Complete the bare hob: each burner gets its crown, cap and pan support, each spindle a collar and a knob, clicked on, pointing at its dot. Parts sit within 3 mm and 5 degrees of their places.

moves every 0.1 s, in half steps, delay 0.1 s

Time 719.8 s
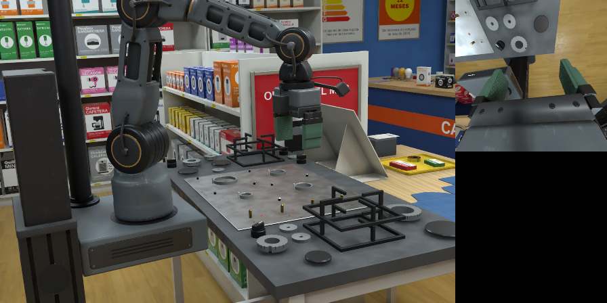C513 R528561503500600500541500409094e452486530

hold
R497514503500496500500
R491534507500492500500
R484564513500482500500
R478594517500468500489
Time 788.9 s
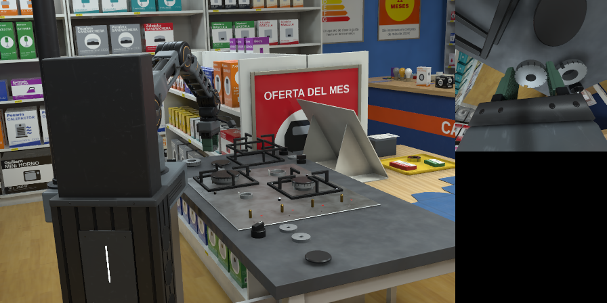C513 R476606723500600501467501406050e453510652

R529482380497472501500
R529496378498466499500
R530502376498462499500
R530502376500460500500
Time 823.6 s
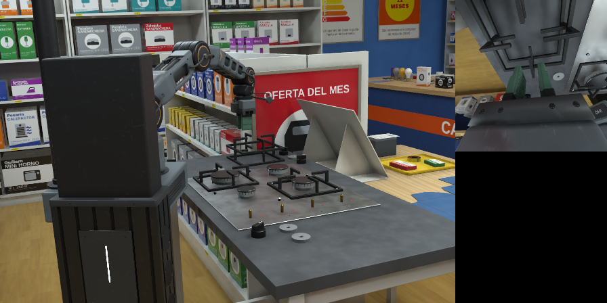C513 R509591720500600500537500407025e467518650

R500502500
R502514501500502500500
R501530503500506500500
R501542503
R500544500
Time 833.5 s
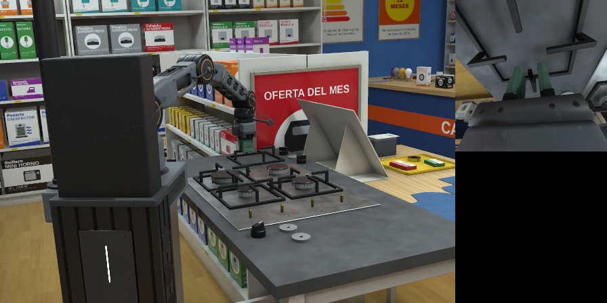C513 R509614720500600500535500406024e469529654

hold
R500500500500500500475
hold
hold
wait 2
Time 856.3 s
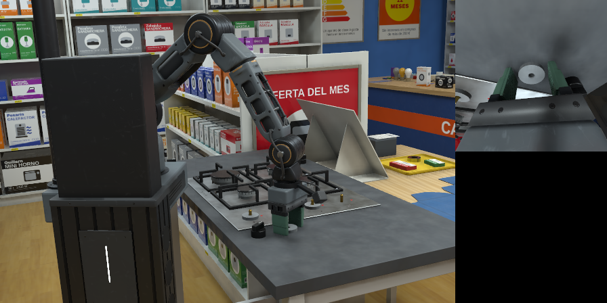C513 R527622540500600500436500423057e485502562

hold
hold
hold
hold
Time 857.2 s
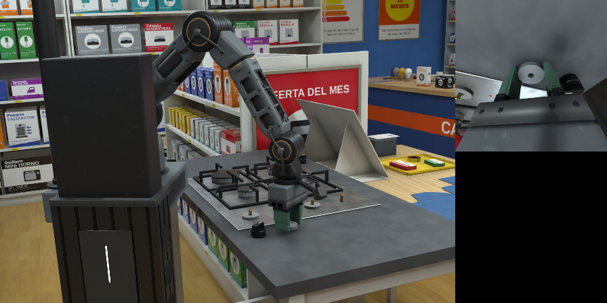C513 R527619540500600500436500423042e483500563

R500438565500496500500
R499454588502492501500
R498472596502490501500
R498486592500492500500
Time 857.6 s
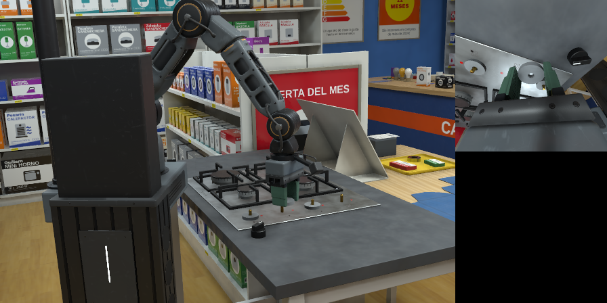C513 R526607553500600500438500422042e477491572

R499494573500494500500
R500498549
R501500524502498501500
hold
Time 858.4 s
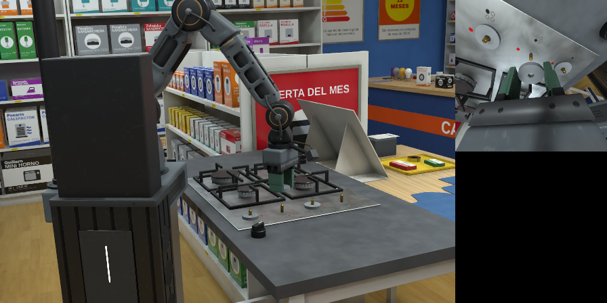C513 R526605569500600500442500419042e475488580

R500532500
R500546500
R500548500
R500544500
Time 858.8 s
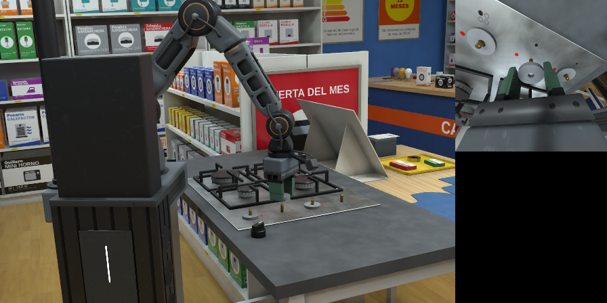C513 R526613569500600500442500419042e481493579

R500536500
R500530500
R500524500
R499514502
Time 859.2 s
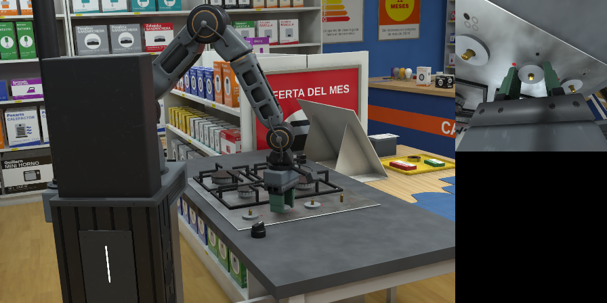C513 R526620569500600500442500419042e485496578

hold
hold
R500502500
R500502500500500500510
R500502500500500500509
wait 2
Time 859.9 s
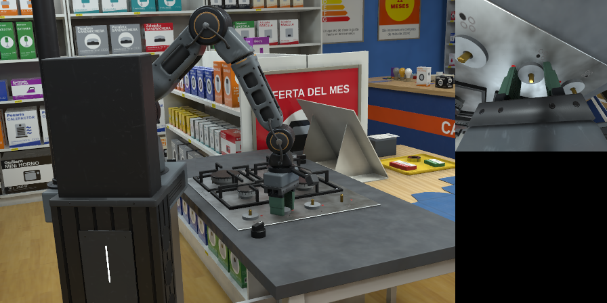C513 R526621569500600500442500419042e486497578

hold
hold
hold
hold
R500478500
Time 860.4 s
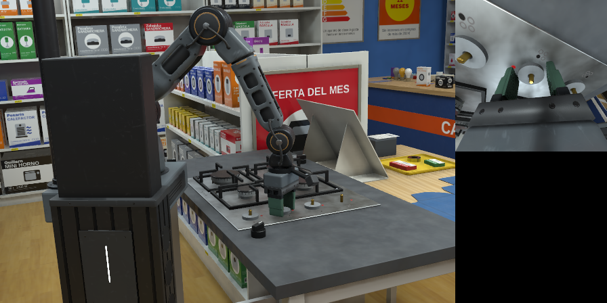C513 R526621569500600500442500419051e486497578

R496454505
R485430526500498500500
R474422554500496500475
R459440585500492500500
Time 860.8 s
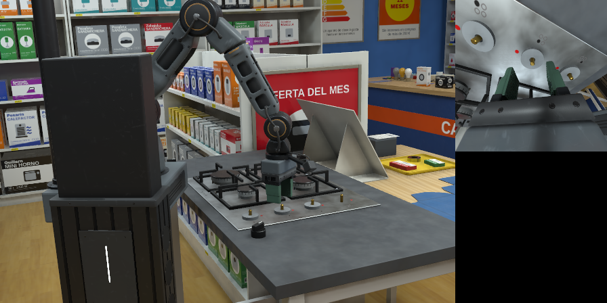C513 R524610573500600500443500418051e480492580

R447470606500490500500
R442492619500486500500
R440502623502482501500
R438504622502480501500
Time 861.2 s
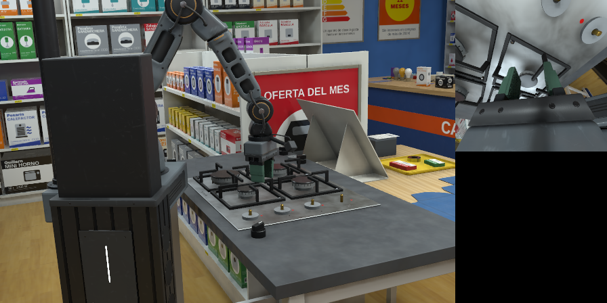C513 R512604598501600499451500413035e467483593

R437504619501480503500
R437504619501478503500
R435504620502476501500
R431502619502476501500
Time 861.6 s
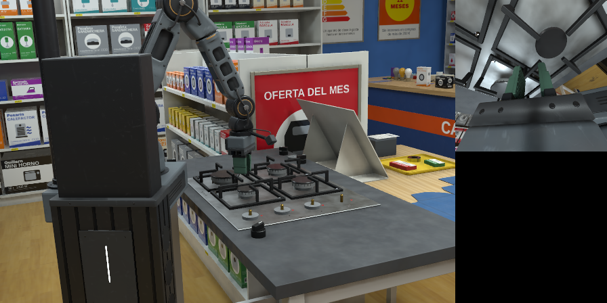C513 R500605619500600499463499407026e463482602

R427504617502474501500
R428504615502474501500
R426504615502474501500
R422504613502474501500
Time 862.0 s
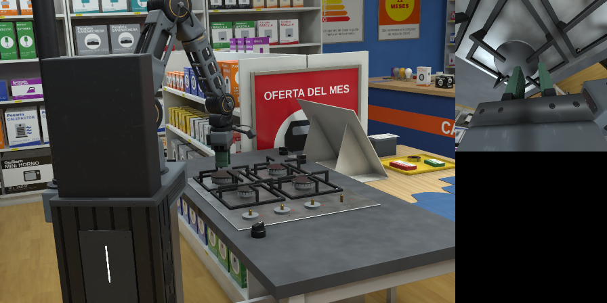C513 R486605643501600499481499402026e456482613

R421504611502476501500
R421504611501476503500
R420502613501476503500
R420504613502476501500
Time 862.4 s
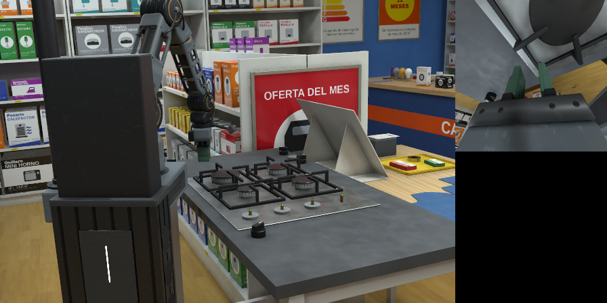C513 R468606669500600499501499400026e448485627

R419504610502478501500
R419504610502480501500
R421504611499482502500
R423504607499482502500
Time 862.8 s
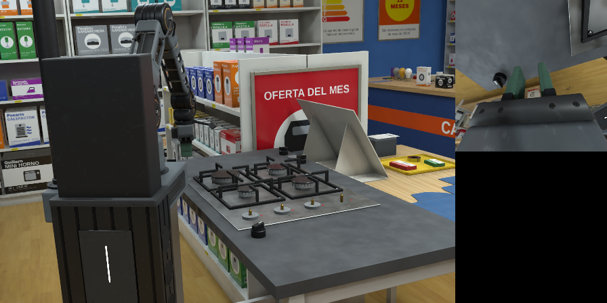C513 R453606688501600500514500401026e442490636

R427504602502484501500
R443502578502490501500
R461502553502494501500
R480502529
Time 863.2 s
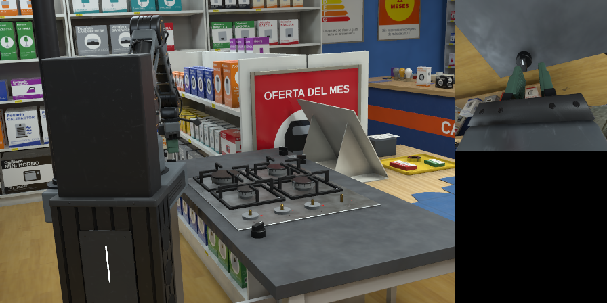C513 R440607707500600499523499403026e435498646

hold
hold
hold
R502516501500512500500
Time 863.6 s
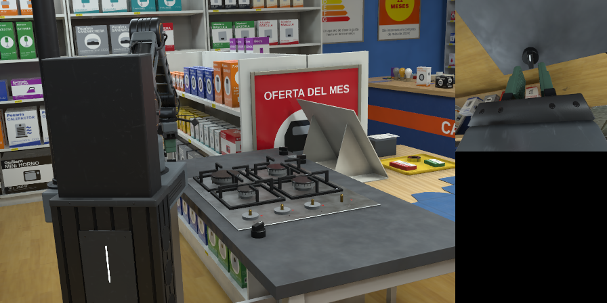C513 R438607709500600500524500403026e434500648

R502530501500524500500
R502542501500520500500
R501542503
R500536500
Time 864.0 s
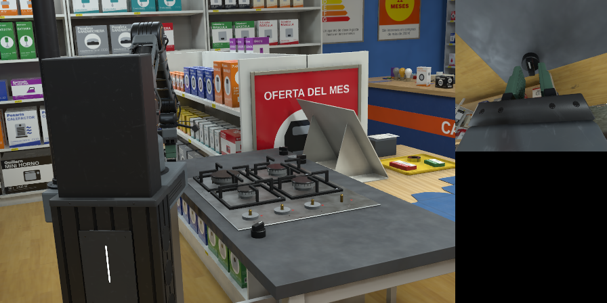C513 R439614709500600500512500401026e435502650

R500524500
R500512500
R500504500
hold
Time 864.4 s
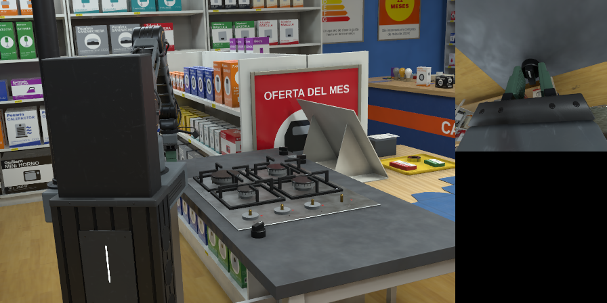C513 R439618710500600500512500401026e435506653

R500500500500500500473
hold
hold
hold
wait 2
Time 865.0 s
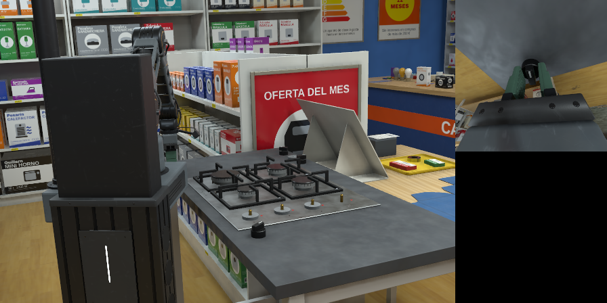C513 R439618710500600500512500401022e435506653

hold
hold
hold
hold
R501480498
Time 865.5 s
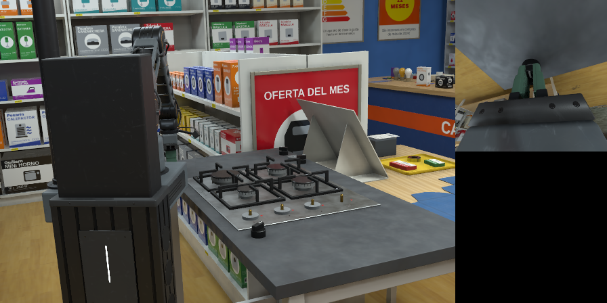C513 R439618710500600500512500401011e435506653

R504456495
R516426476
R529416454
R548434424500498500500
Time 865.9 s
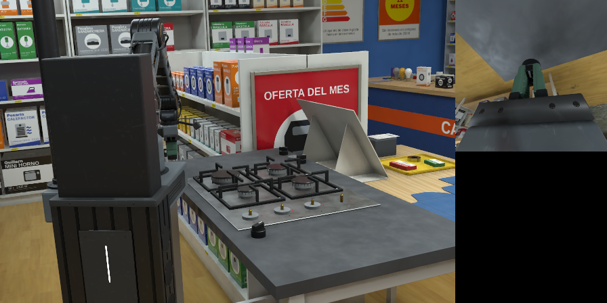C513 R441607706500600501512501401011e435500648

R561464402497496501500
R570488390497496501500
R571498386498496499500
R572502385498496499500
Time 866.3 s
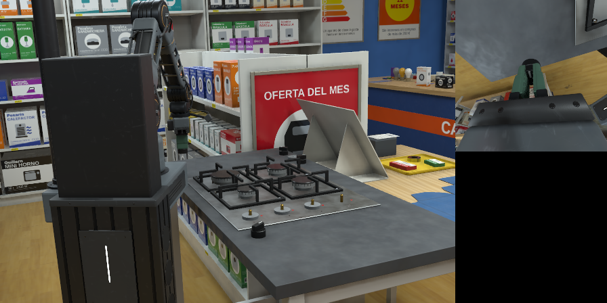C513 R453600686499600500514500401011e440488633

R572502385498494499500
R572502385498494499500
R572502385498494499500
R572502385500494500500
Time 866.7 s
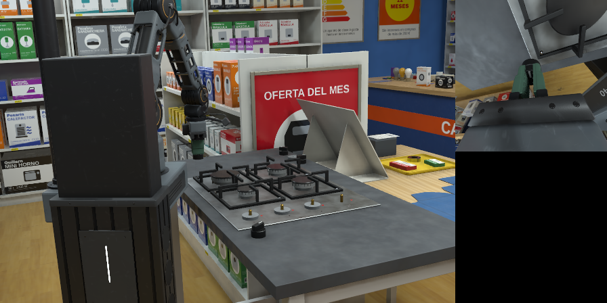C513 R470600659499600500519500402011e447481618

R574502385501494498500
R572502385499494497500
R572502385496494499500
R572502385498494499500
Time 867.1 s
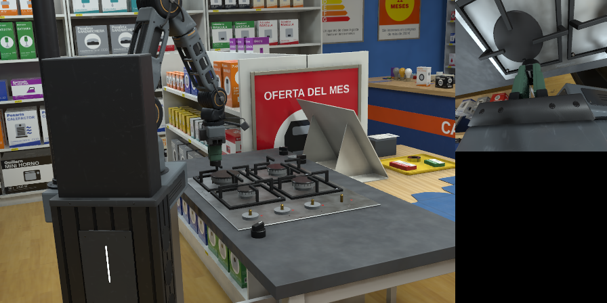C513 R485601635500600501523501403011e451478607

R573502383498494499500
R573502383498494499500
R572502385498494499500
R572502385498494499500
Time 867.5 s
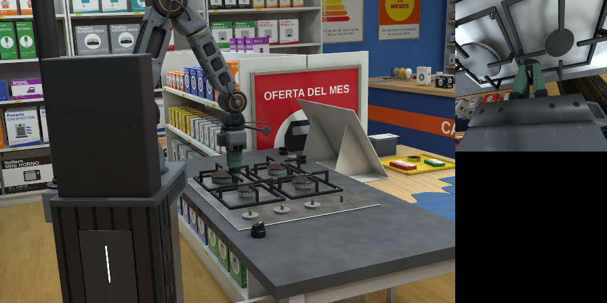C513 R498601614499600501527501404011e456479600

R573500383498494499500
R573502383498494499500
R572502385
R569502386496496499500
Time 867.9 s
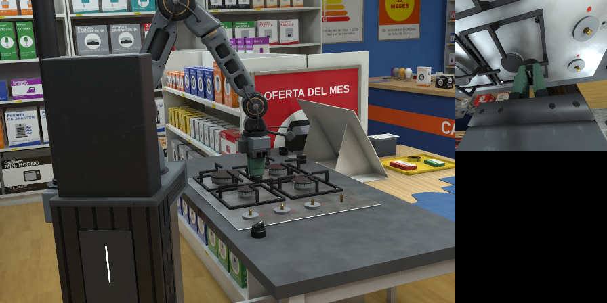C513 R513601591499600501531501405011e464481591

R565500392
R551500415498498499500
R536502443
R518502471
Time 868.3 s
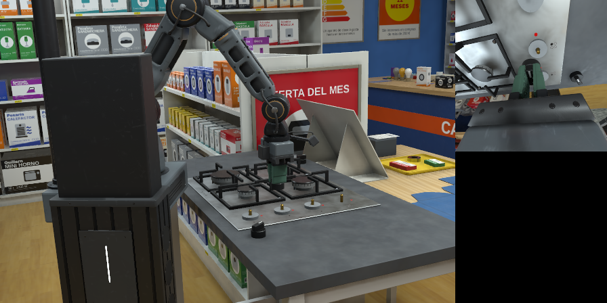C513 R525601571500600500533500405011e471485582

hold
hold
hold
R500500500500498500500
hold
